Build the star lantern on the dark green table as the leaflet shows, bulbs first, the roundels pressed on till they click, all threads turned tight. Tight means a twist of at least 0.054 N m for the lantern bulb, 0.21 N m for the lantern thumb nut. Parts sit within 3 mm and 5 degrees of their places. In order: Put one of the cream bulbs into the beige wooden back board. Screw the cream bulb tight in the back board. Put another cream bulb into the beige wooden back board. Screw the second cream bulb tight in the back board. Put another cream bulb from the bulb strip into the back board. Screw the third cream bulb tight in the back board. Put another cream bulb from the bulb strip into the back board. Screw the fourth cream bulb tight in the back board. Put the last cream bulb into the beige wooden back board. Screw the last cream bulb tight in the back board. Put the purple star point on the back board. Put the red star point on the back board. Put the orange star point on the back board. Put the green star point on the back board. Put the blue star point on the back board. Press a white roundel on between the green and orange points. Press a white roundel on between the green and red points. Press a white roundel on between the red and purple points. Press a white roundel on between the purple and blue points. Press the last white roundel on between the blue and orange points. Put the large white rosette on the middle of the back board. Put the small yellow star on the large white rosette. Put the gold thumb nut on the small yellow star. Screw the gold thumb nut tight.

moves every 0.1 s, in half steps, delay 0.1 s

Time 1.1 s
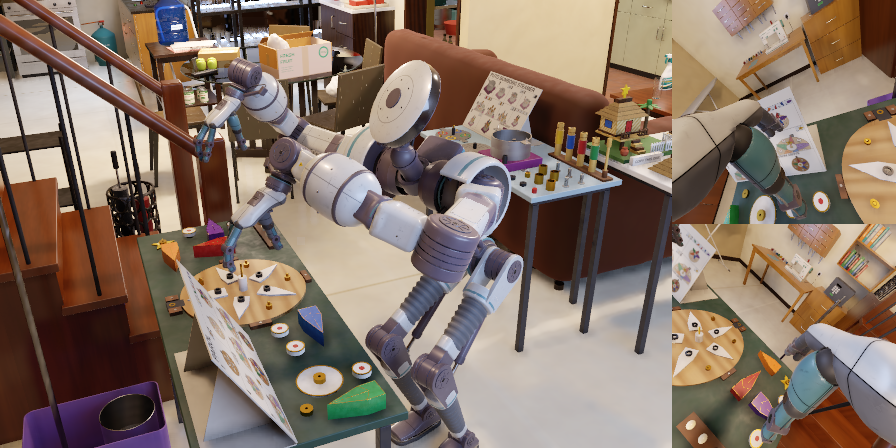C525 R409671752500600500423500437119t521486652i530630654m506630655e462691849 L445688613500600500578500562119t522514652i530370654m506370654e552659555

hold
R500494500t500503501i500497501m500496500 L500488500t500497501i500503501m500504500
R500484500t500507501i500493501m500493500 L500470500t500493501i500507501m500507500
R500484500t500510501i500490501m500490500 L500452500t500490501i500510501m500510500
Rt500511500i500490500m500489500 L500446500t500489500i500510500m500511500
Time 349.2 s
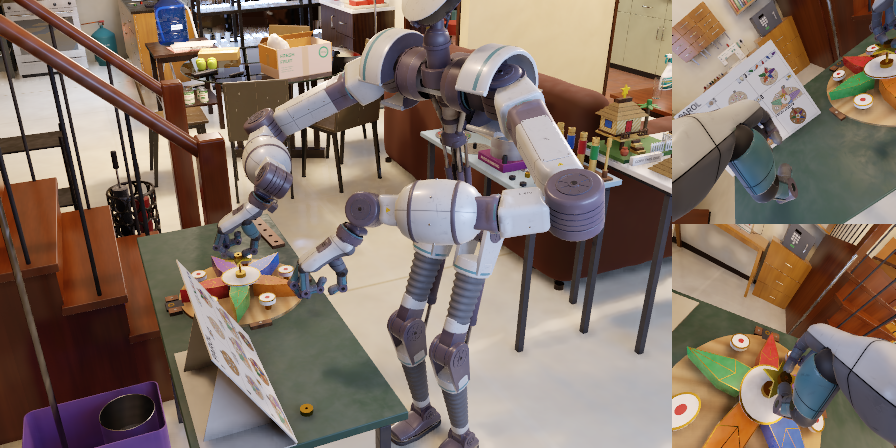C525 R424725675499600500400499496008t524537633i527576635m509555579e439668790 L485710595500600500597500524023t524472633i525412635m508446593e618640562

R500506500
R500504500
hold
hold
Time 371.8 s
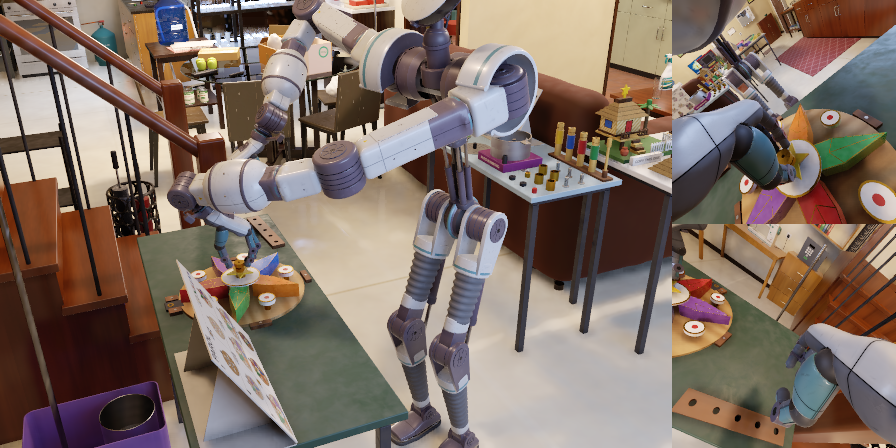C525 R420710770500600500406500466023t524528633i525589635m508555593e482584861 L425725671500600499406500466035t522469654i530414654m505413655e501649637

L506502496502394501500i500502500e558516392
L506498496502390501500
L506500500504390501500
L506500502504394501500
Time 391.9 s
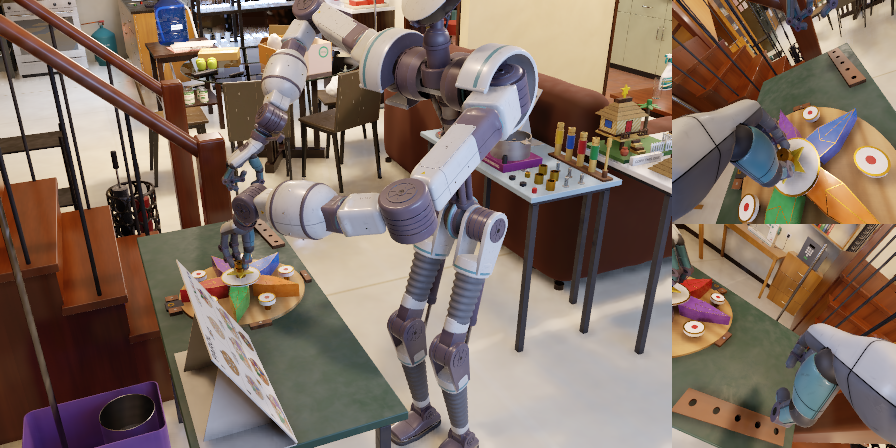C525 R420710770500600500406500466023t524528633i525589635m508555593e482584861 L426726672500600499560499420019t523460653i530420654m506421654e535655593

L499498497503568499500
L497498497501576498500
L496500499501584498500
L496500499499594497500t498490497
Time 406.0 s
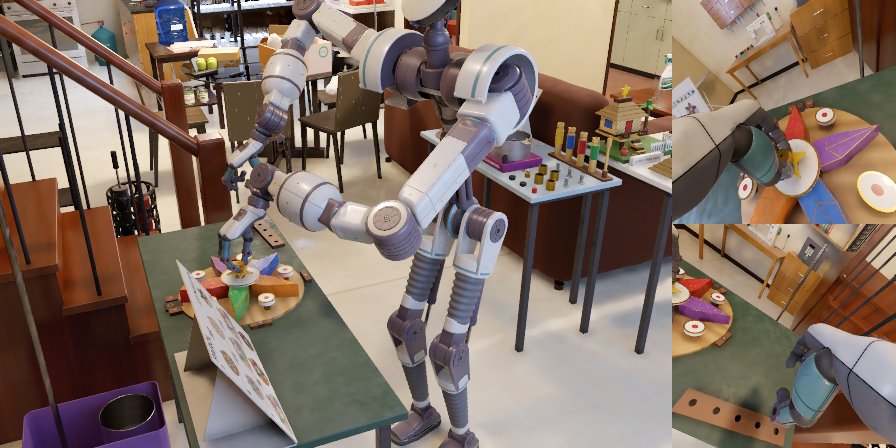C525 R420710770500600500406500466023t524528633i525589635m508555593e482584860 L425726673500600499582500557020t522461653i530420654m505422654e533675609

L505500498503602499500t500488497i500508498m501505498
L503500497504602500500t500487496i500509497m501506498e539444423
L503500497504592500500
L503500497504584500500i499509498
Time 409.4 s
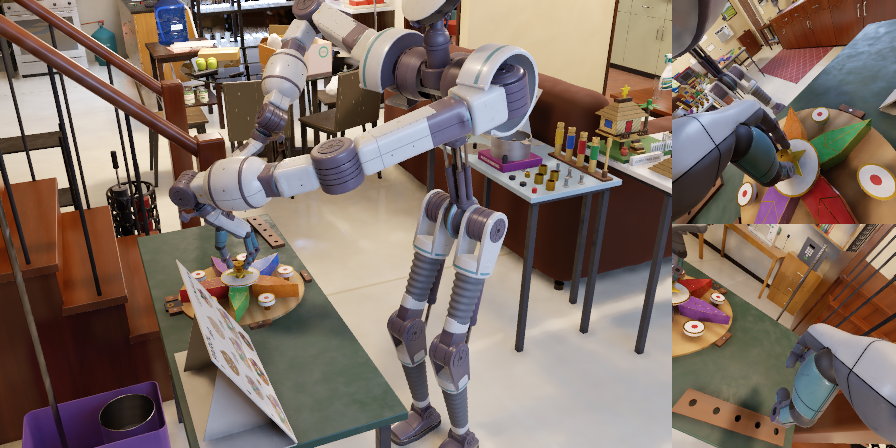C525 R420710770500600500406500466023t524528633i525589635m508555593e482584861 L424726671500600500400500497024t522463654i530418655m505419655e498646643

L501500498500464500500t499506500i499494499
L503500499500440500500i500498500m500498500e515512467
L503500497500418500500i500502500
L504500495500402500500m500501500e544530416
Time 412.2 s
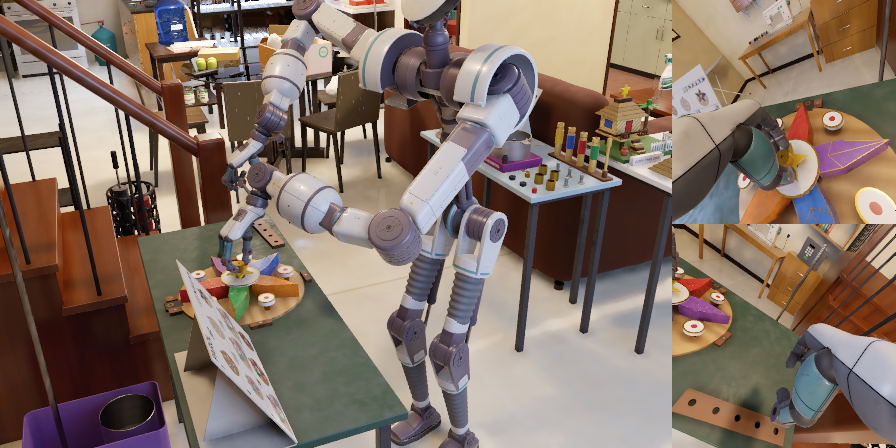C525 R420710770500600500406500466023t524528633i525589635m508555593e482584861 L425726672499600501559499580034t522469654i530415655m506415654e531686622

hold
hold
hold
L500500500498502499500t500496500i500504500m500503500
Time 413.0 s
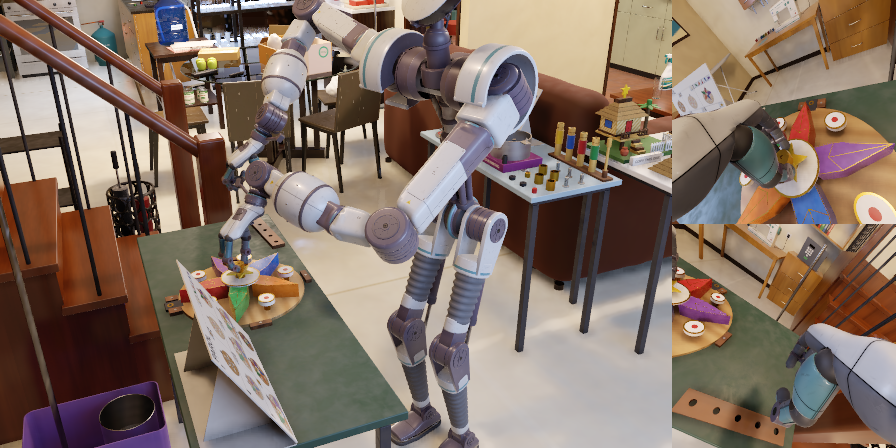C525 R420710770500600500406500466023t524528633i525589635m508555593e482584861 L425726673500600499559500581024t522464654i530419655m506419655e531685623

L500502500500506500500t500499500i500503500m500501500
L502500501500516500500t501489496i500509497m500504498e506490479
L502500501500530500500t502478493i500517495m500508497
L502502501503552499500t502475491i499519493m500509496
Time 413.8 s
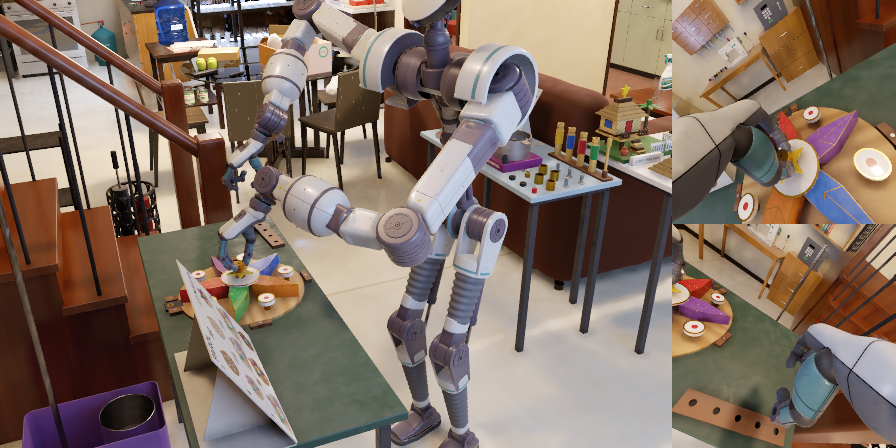C525 R420710770500600500406500466023t524528633i525589635m508555593e482584861 L425726673500600498596500528018t522460653i530423655m505421654e540676603

L502500494504594500500i499519493
L502500494504584500500
L501500496504574500500
L501500496503570499500e480438479
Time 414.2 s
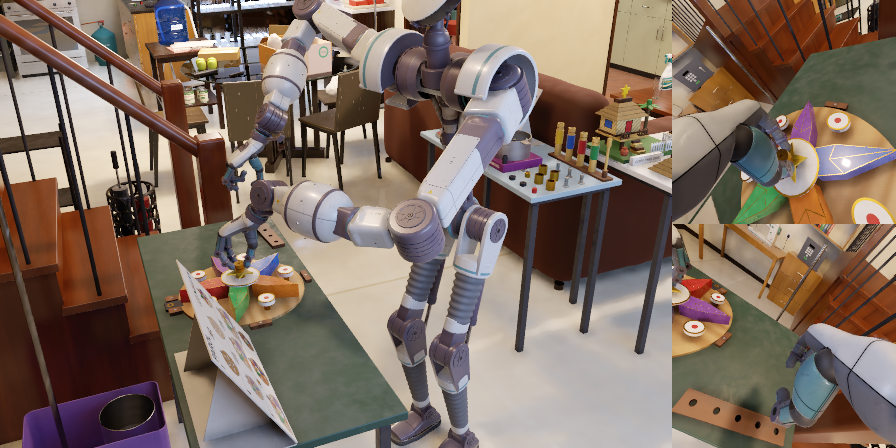C525 R420710770500600500406500466023t524528633i525589635m508555593e482584861 L426726672500600498593500462017t523460653i530423654m505421654e542665593

L500500496503566499500
L498500495503564497500
L498500495503566497500
L497500497503568499500
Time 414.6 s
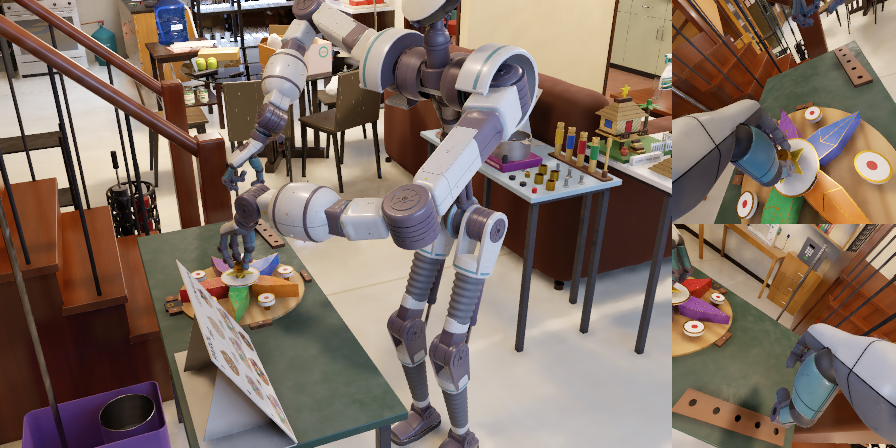C525 R420710770500600500406500466023t524528633i525589635m508555593e482584861 L426726671500600499564500423017t523460653i530423654m505422654e536658594

L497500497501572498500
L497500497501578498500t499473490e443494551
L497500497501588498500
L496500499499596497500
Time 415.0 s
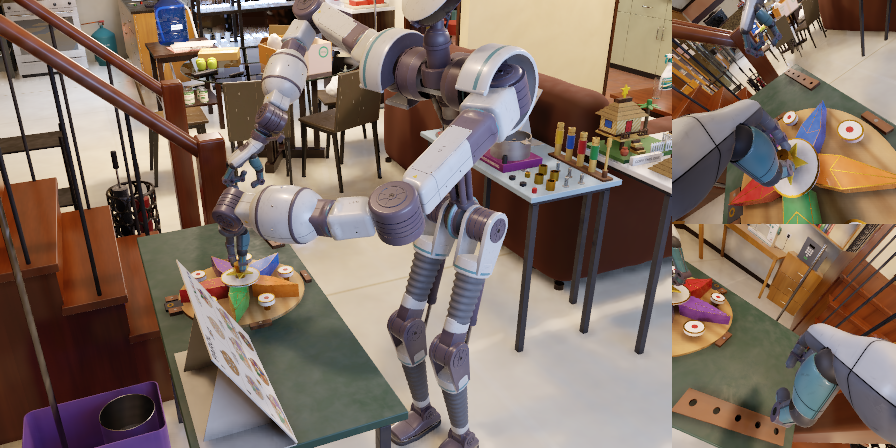C525 R420710770500600500406500466023t524528633i525589635m508555593e482584861 L426726671499600500514500401017t524459653i530422654m505422654e526658604

L494500500499602497500e408464597
L494500500499606497500e404450606
L496498500498608499500
L496498500496610499500t496475490m502509497
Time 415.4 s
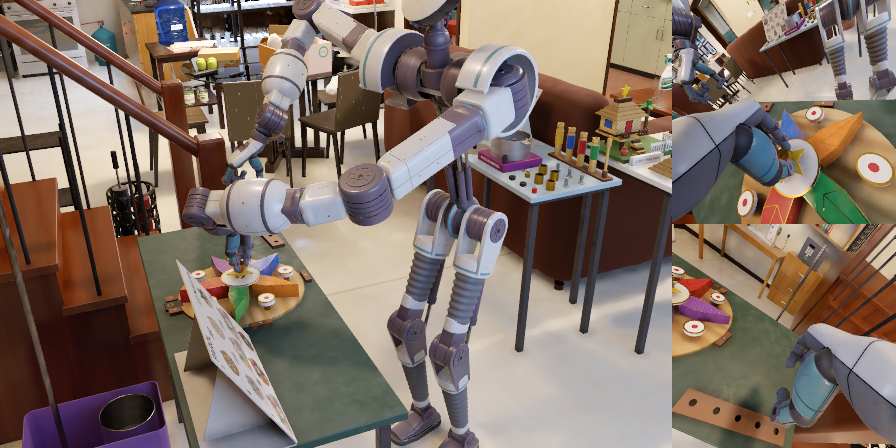C525 R420710770500600500406500466023t524528633i525589635m508555593e482584860 L425726670499600501442501418016t526459653i530422655m504423654e508651624

L496498500496604499500e439464609
L496498500496590499500t492476490i499521492
L495496502496574499500
L496496505496560499500t490479492i499516494m502512495
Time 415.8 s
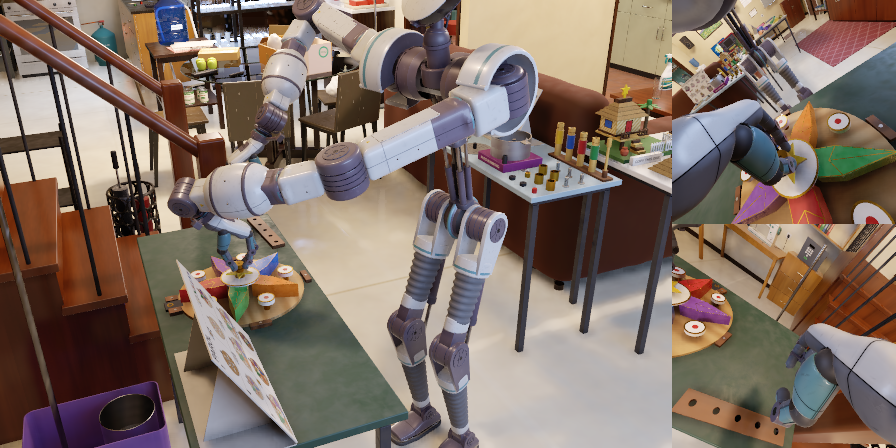C525 R420710770500600500406500466023t524528633i525589635m508555593e482584860 L425727670500600502403500475012t529456651i530425654m505421655e499645641

L496496505496542500500
L498496506497522501500t487480492
hold
L496496509
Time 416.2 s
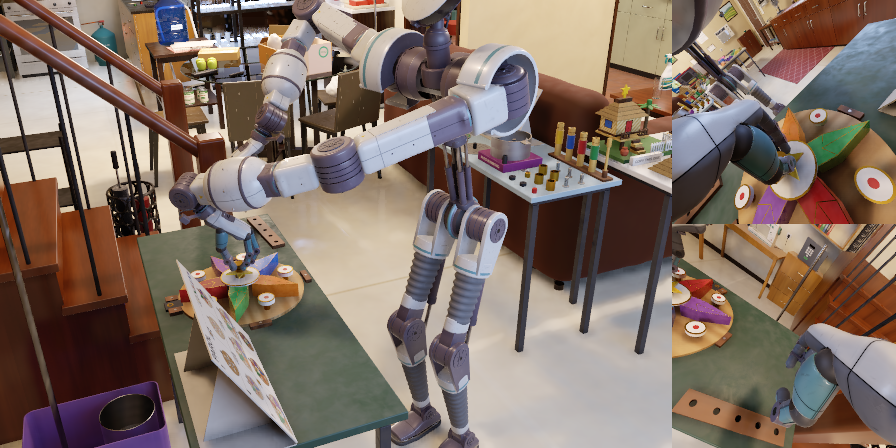C525 R420710770500600500406500466023t524528633i525589635m508555593e482584860 L425727669500600500400500499009t528454651i529428653m506421655e498644643

Lt488481492i500510496m501513494
hold
Lt494490496i500503499m500508497
L499496514500500500500t500499500i500499500m500501500
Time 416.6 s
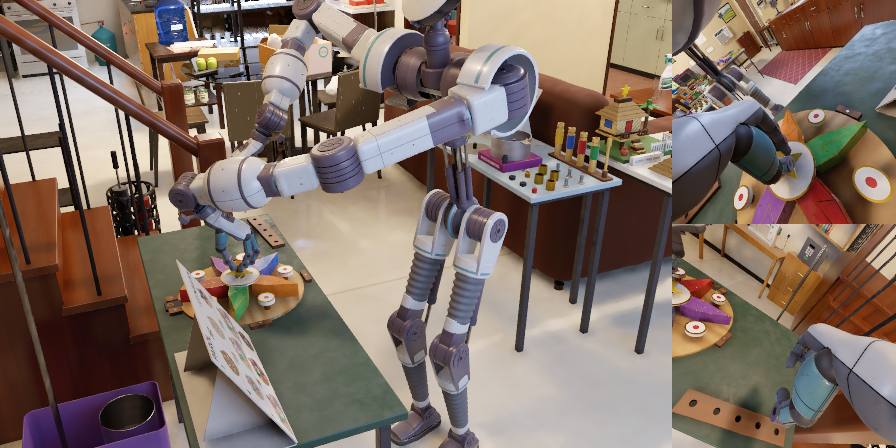C525 R420710770500600500406500466023t524528633i525589635m508555593e482584861 L424727669500600500400500499008t526454651i529432651m506420655e498644643

Lt500501500m500500501
L499496513500500500500i500499500m501500500
L497496512t498501500i499499500m500500499
Lt498502500i499499500m500500499
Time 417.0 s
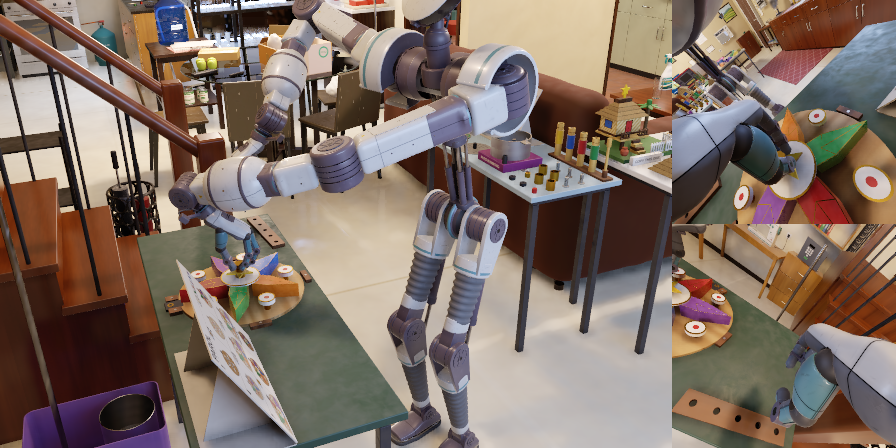C525 R420710770500600500406500466023t524528633i525589635m508555593e482584861 L424726669500600500400500499011t528455652i530429652m506417655e498644643

L500496511500498500500t498505500i499496500m500497499
Lt496512501i499490501m500495499
L500498511500498500500t494514501i499486502
L498498510500496500500t496509501i500486502m500498500
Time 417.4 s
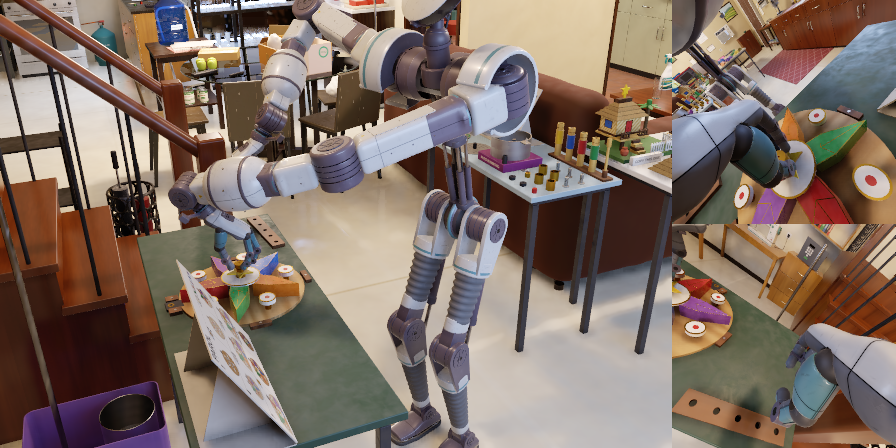C525 R420710770500600500406500466023t524528633i525589635m508555593e482584861 L424726670500600500400500498029t524465652i529419653m506413654e498644643

L499498502500490500500m500501500
L501498498500478500500i501499500m500503500
L501500496500458500500t499500500i501503500
L503502499500434500500
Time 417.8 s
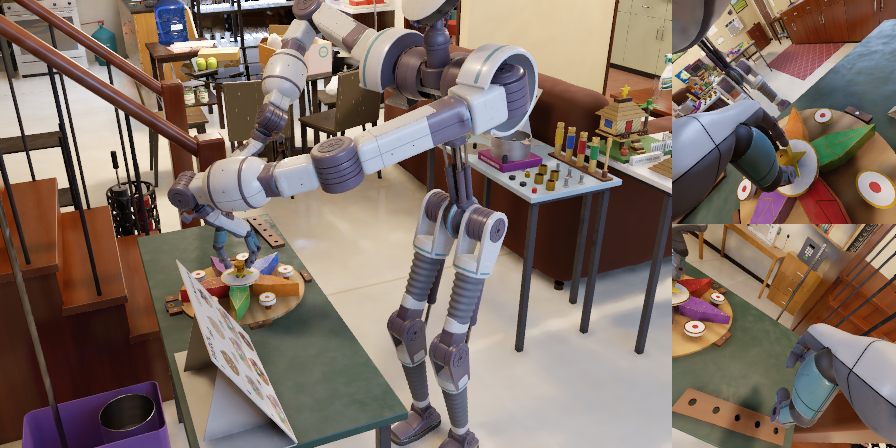C525 R420710770500600500406500466023t524528633i525589635m508555593e482584861 L424726671500600499402500481035t522469653i530413654m506414654e499646642

L503502497500418500500e530522436
L503500497502410501500
L503500497502408501500
L505500498502406501500e566532404
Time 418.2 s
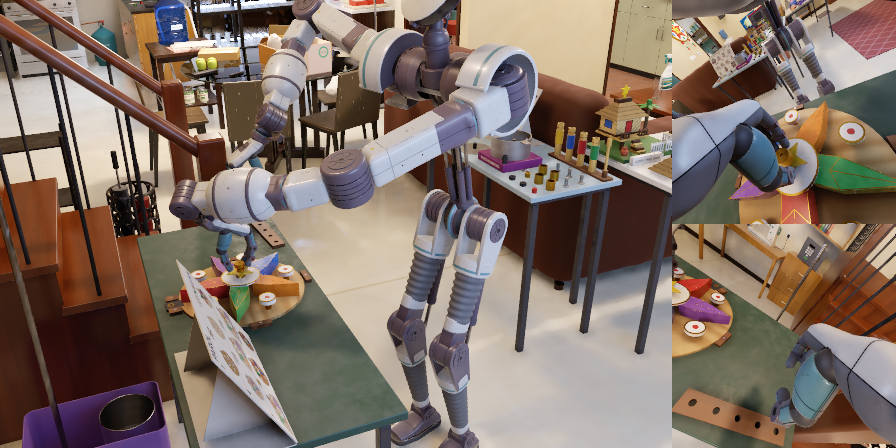C525 R420710770500600500406500466023t524528633i525589635m508555593e482584860 L425726671500600498433499426034t521469653i530415654m506415654e507652626

L504500500502406501500
L504498500504408501500e580530402
L506502502503408503500
L502500501501406503500
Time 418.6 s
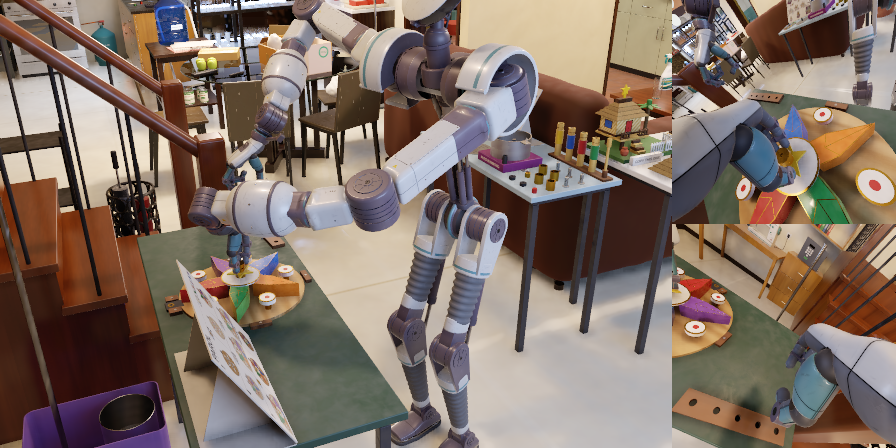C525 R420711770500600500406500466023t524528633i525589635m508555593e482584860 L425726671501600498495498400034t521469653i530415654m506415654e522657607

L502498501503410503500e574508428
L504500501503418503500
L504498501503436503500
L501502503503460503500i499501500
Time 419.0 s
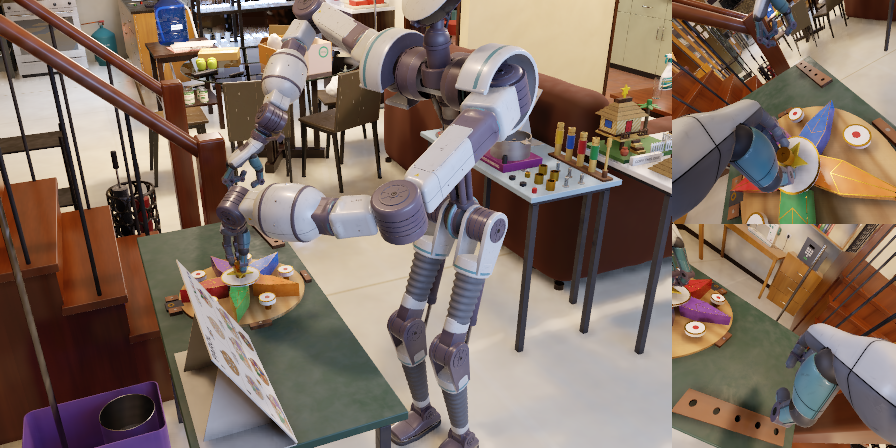C525 R420710770500600500406500466023t524528633i525589635m508555593e482584861 L426726671501600499552498415034t521469653i530415654m506415654e534657595

L499502502503480503500
hold
hold
hold
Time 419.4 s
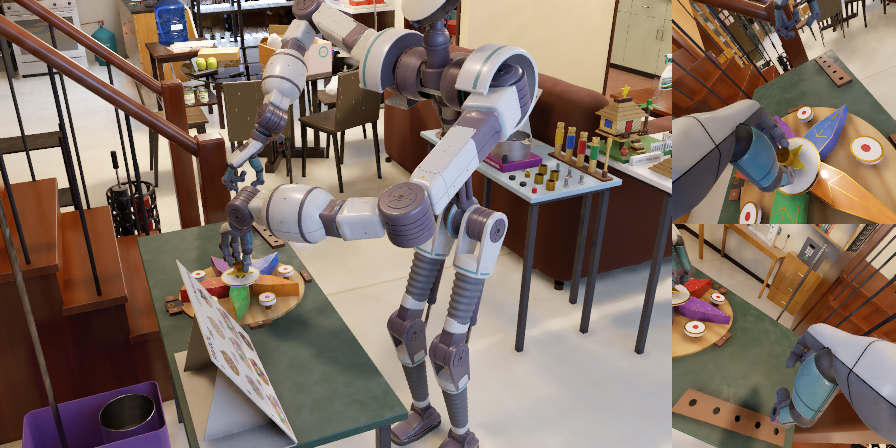C525 R420710770500600500406500466023t524528633i525589635m508555593e482584861 L426726671500600500559500420034t521469653i529415654m506415654e536658593

L501500503i500501500m500501500
Lt500496500i500504500m500505500
L501500503498502499500i500505500
Lm500505500
L500500500500504500500t500497500i500499500m499500500
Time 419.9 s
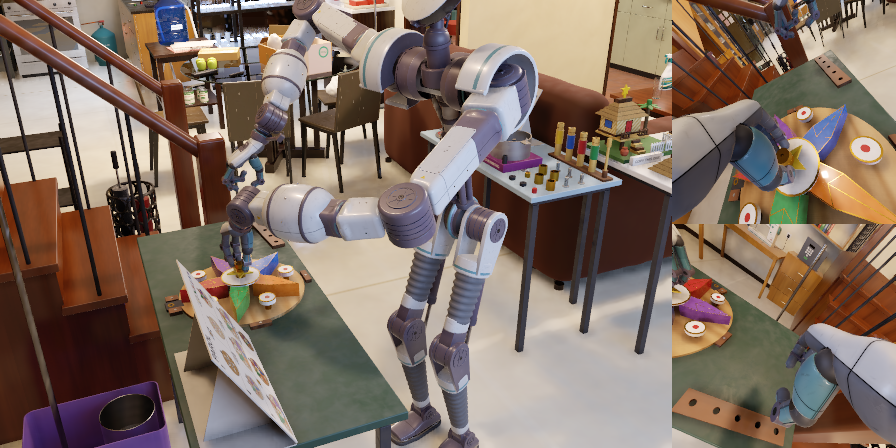C525 R420710770500600500406500466023t524528633i525589635m508555593e482584861 L426726672500600500559500419027t521466653i529418655m506419655e536658594

L501500498500506500500t500497501m500499500
L501500498500516500500
L499500497500530500500t500496500e482498512
L499500497500552500500t500494500
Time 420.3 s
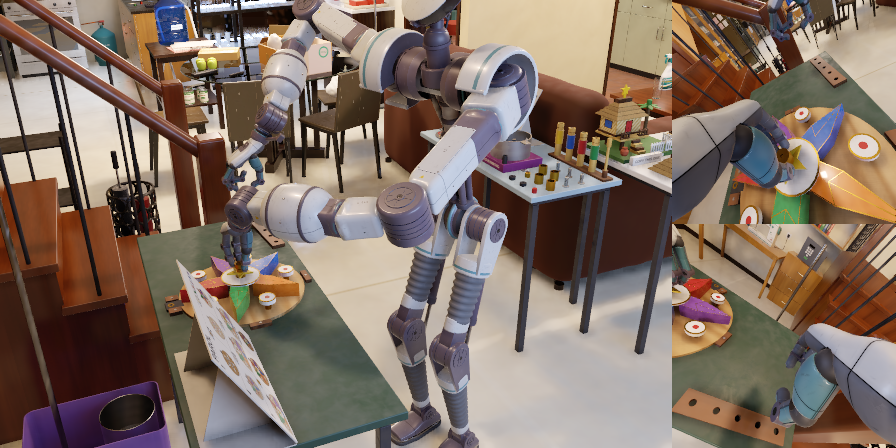C525 R420710770500600500406500466023t524528633i525589635m508555593e482584860 L426726671500600500551500414026t522463654i529417655m506418655e534658595

L499500497500568500500t500494500
L498500499501568498500t500498500
L497500501501562498500t500491497i500508498m500504499
L497500501499566497500t501480493i500516496m500508497e440480560
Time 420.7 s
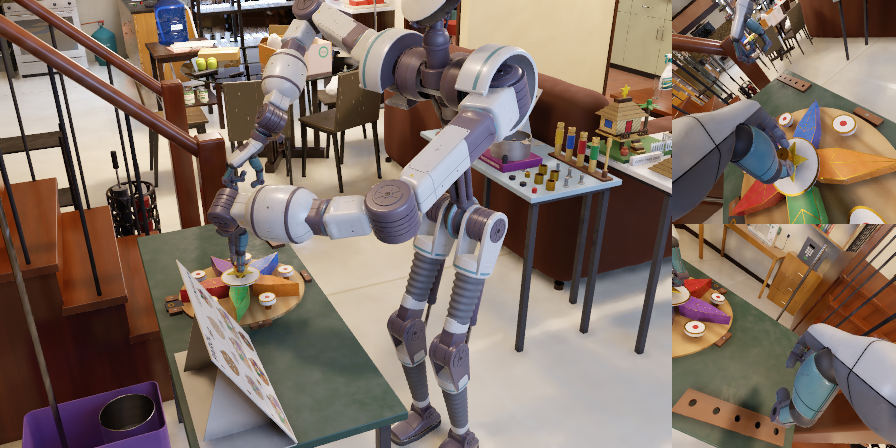C525 R419710770500600500406500466023t524528633i525589635m508555593e482584860 L426726671499600500507501400023t522460654i529416655m506418655e525658604

L498500499499570497500t502471488i500520494m500512496
L497498501498562499500i500517495
L497498501498546499500t498473489i500519494m501511496
L500498500496526499500
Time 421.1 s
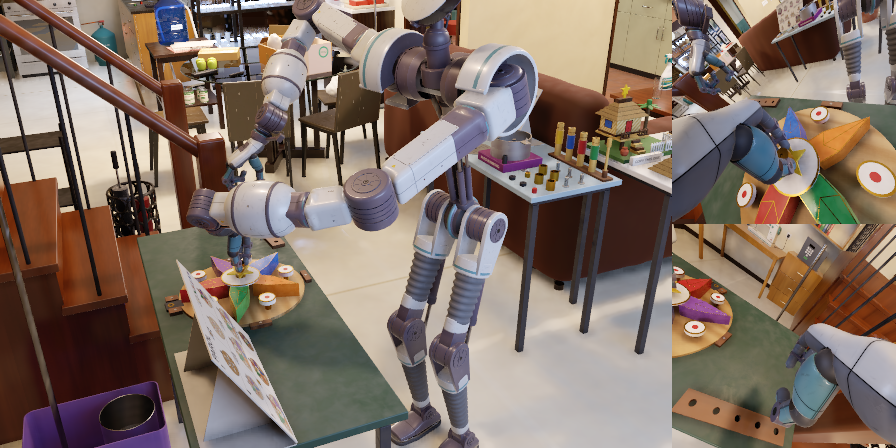C525 R419711770500600500406500466023t524528633i525589635m508555593e482584860 L425727671499600501462501407016t528457653i530418654m505421654e515655616

Lt493474490m501508497
hold
hold
Lt492474489m502509496
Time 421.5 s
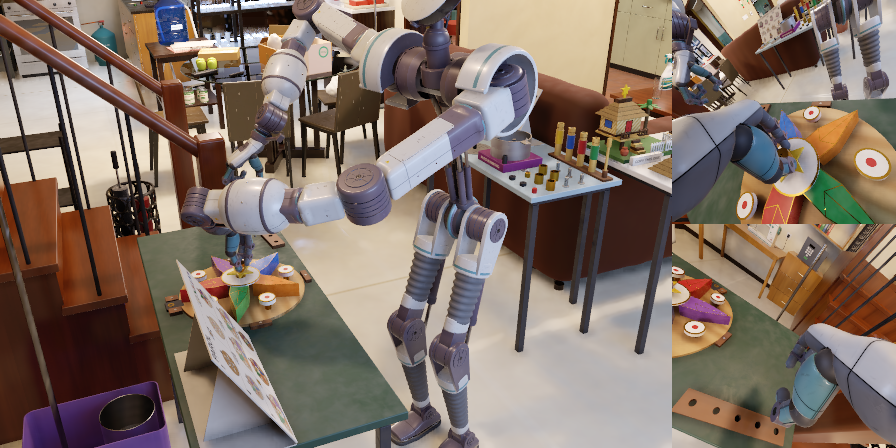C525 R420710770500600500406500466023t524528633i525589635m508555593e482584860 L425727671500600500456500410015t528456653i531420654m505421654e514654617

L499498502500502500500
Lt496487495i499509497m501505498
Lt501500500i500499500m500501500
Lt500501500m499500500
Li500499500m500499500
Lt499500500m500499500
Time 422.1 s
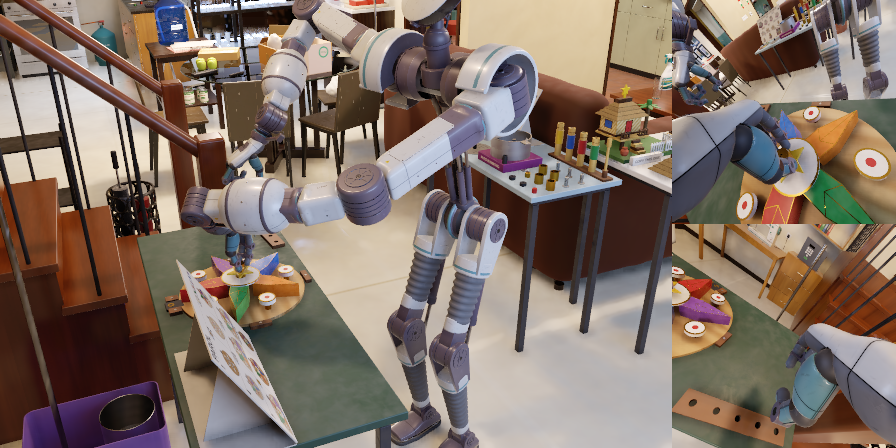C525 R420710770500600500406500466023t524528633i525589635m508555593e482584861 L425726671500600500455500411019t529458653i531418654m504420654e513654618

Lt499500500i500499500m500498500
Lt498505500i500495500m500495500
Lt495513500i499490500m501490500
L500492500t493519499i499488500m501489500
L500480500t495516500i499488500m501489500
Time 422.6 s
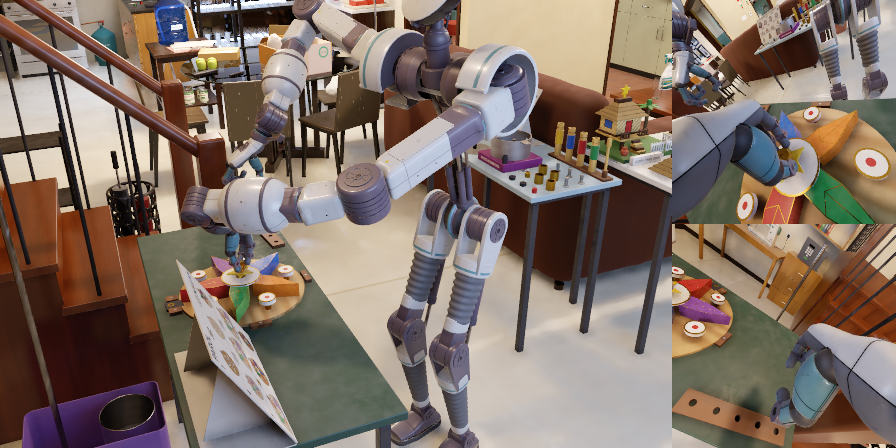C525 R420710770500600500406500466023t524528633i525589635m508555593e482584861 L425726671500600500455500411034t526466653i531411654m505412654e513654618

L503460497500494500500t497512500i500490500m500490500e504478478
L509440493500484500500i500494500m500494500e519472458
L529426481500468500500t499504500i500498500m500498500e547476424
L559424465500452500500i500501500e585484389
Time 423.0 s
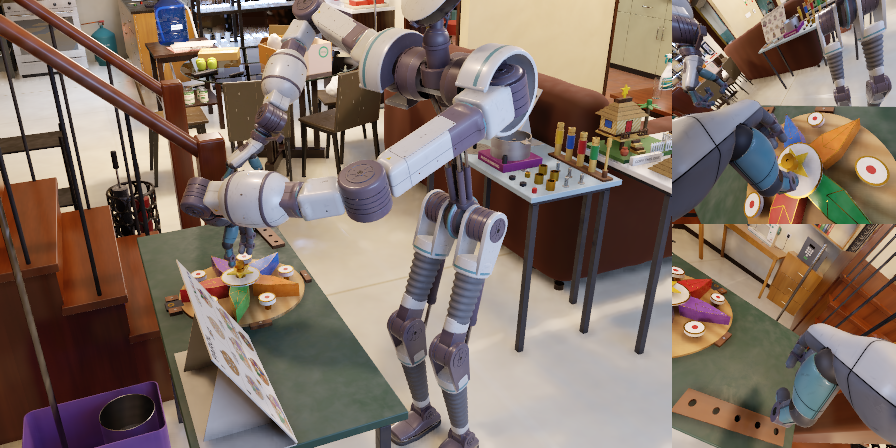C525 R419710770500600500406500466023t524528633i525589635m508555593e482584861 L426716670500600499463499407060t522481653i530400654m505401655e518649608

L585436450501442498500i500502500e620514376
L599448440503434499500e644530381
L600466443504438500500e646522397
L587470449502448501500e630500416
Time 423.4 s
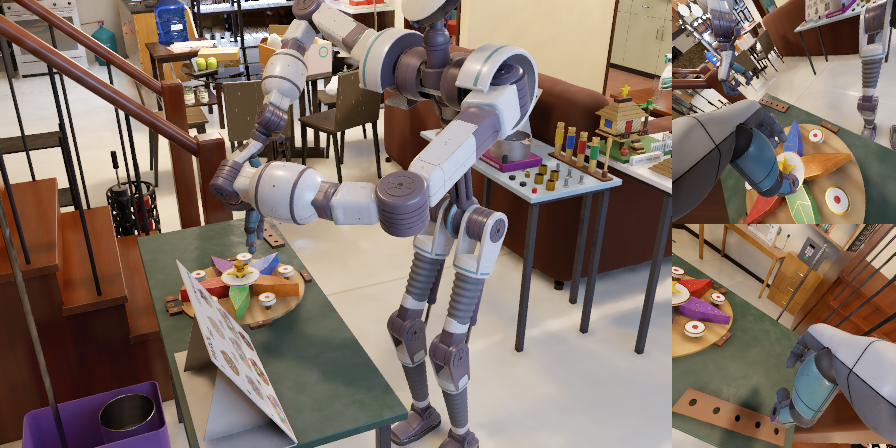C525 R420711770500600500406500466023t524528633i525589635m508555593e482584861 L444703660500600499506499400060t521482653i530401655m505402655e546651583

L569480463503462499500e599496440
L547488474503476499500e569498463
L526492482501486498500
L513496490501494498500
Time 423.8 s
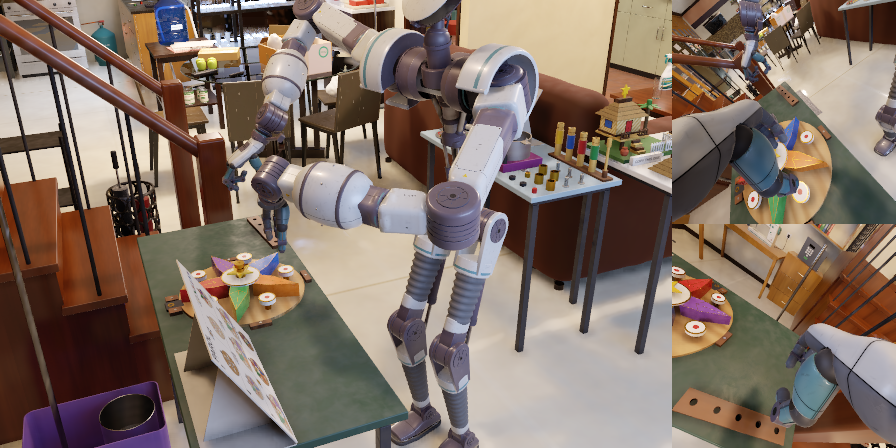C525 R420710770500600500406500466023t524528633i525589635m508555593e482584861 L458699652499600499531500405060t521482653i530401655m505402655e562650574

L508502497501498498500
L503500497
hold
hold
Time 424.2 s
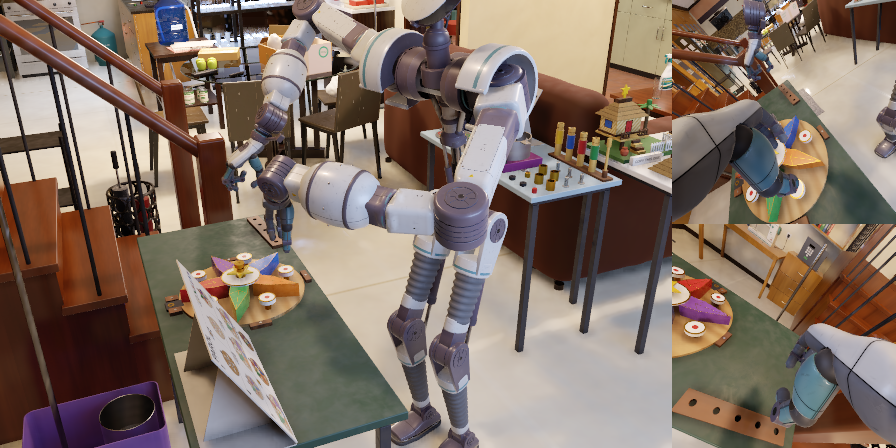C525 R420710770500600500406500466023t524528633i525589635m508555593e482584861 L459699651500600500533500406060t521482653i530401655m505402655e563650574

L500500500
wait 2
L489502506t500496500i500503500m500504500
L474504516500502500500t500493500i500507500m500507500
L455508527500506500500t500490500i500510500m500510500
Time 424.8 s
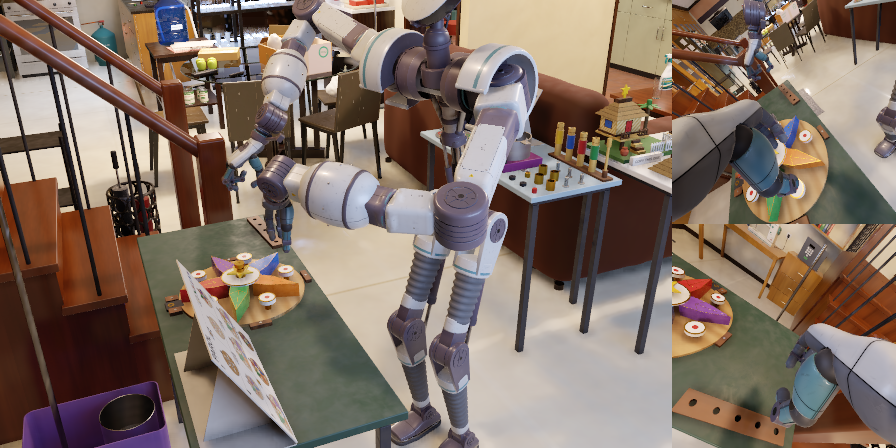C525 R420710770500600500406500466023t524528633i525589635m508555593e482584861 L457699652500600500532500405057t522481653i530403655m505404655e560651575

L437510540500510500500t500490500i500511500m500505500
L417514551500512500500t500497500i500505500m500505500e410502553
L404520559499516502500t500498500i500504500m500504500e398500567
L404530559499516502500t500498500e401506577
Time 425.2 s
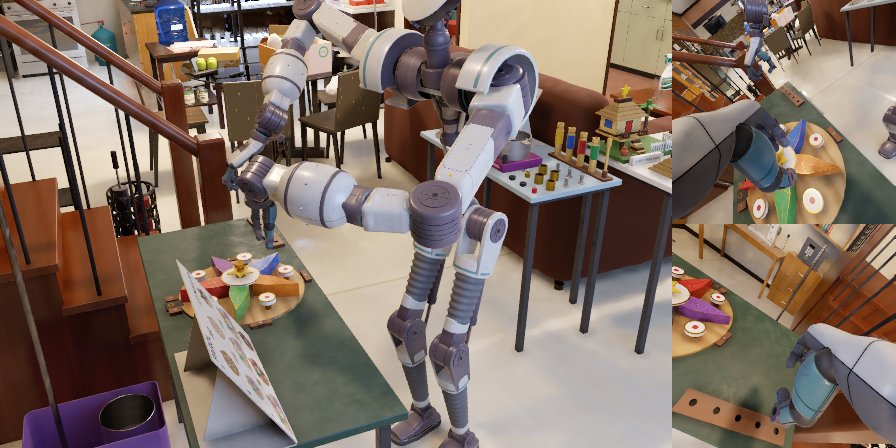C525 R420710770500600500406500466023t524528633i525589635m508555593e482584861 L443702661501600500525500403039t522472653i530413655m505412655e542652586

L414544554499514502500t500494499i500505499m500501499e413514579
L440558538499512502500t499500500i500501500m500501500e441522563
L467566519499508502500t500501500e470528544
L489558506t501493499i500504500m500503500e491526522
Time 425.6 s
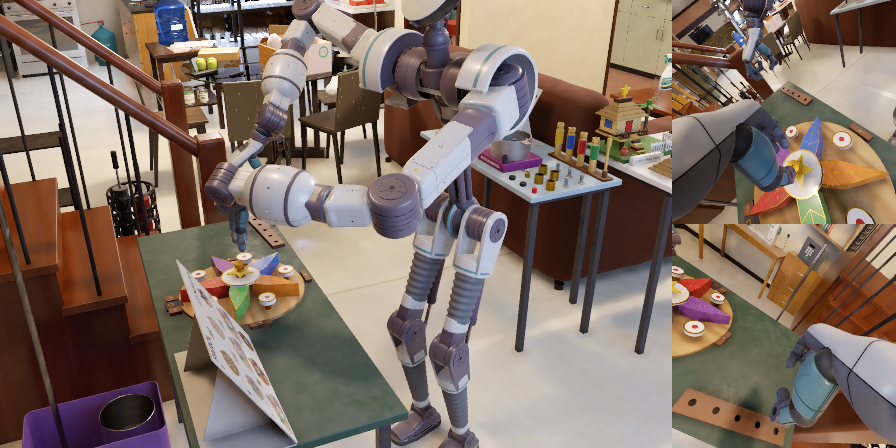C525 R419711770500600500406500466023t524528633i525589635m508555593e481584860 L427712671501600500515500401033t521469653i530417654m505414654e528656601

L498538499499502504500t500500501i500499500m500501500
L501524498t500500501
L500514500m500499500
Lt500501500
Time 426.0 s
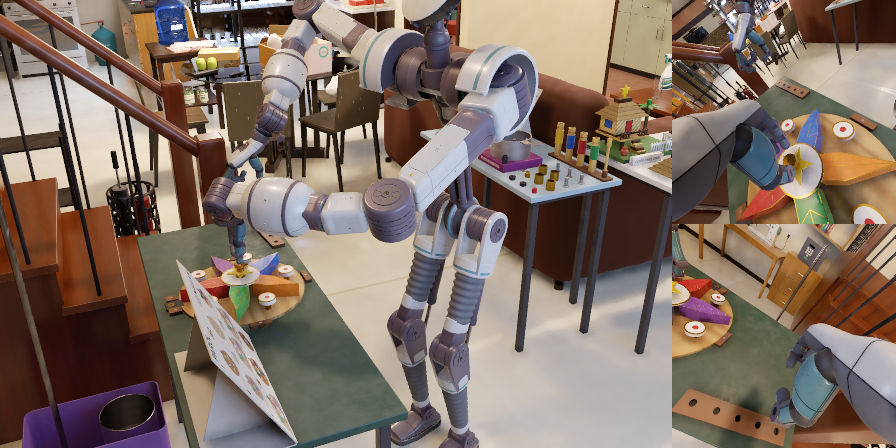C525 R420710770500600500406500466023t524528633i525589635m508555593e482584860 L426720671500600500513500401032t521469654i530416654m505416654e528659602

L500504500
hold
hold
hold
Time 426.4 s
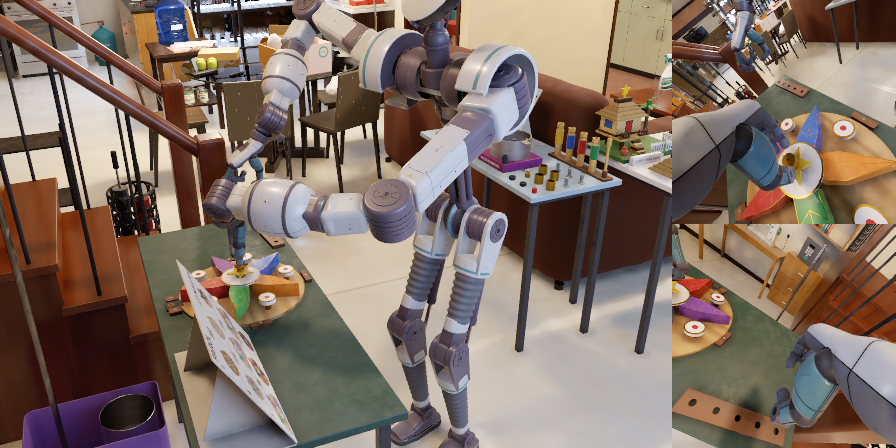C525 R420710770500600500406500466023t524528633i525589635m508555593e482584861 L426720671500600500513500401033t521469653i530415654m505415654e528659602

hold
L500512500500506500500t500499500
L500524500500512500500
L500526500500512500500
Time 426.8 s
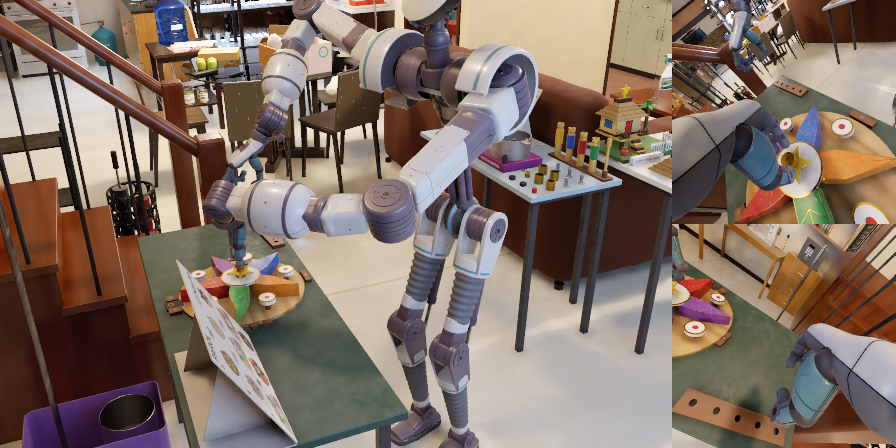C525 R420710770500600500406500466023t524528633i525589635m508555593e482584861 L426723671500600500509500400033t521469653i530415654m505415654e527660604

L500520500500510500500
L500512500
L500506500500502500500
L500502500500502500500
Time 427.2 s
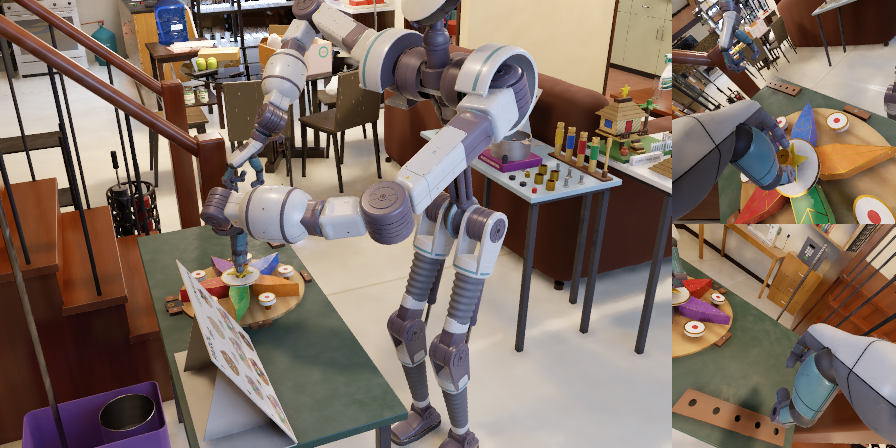C525 R420710770500600500406500466023t524528633i525589635m508555593e482584861 L426726671500600500504500400033t521468653i530415654m505415654e526661605

hold
L500502500
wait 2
Lt500496500i500503500m500503500
Lt500494500i500504500m500505500
